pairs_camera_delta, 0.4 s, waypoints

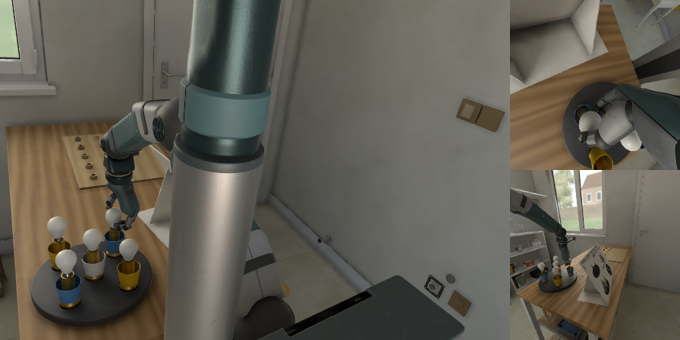R -387 125 1057, -63 50 59, 59 80 -4, 38, tips 16 19 125, 21 72 125, 4 72 125. Base. Camera 796, 14 -88 -44

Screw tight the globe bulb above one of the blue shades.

position x=-1 y=+2 z=+1 rotation rx=-1.7 ry=+10.5 rz=+5.3 grip=-15 thumb thumb_x=+1 thumb_y=+12 thumb_z=-3 index index_x=-1 index_y=-8 index_z=-1 middle middle_x=+0 middle_y=-3 middle_z=-1 | base forward=+0 left=+0 turn_left=+0.0
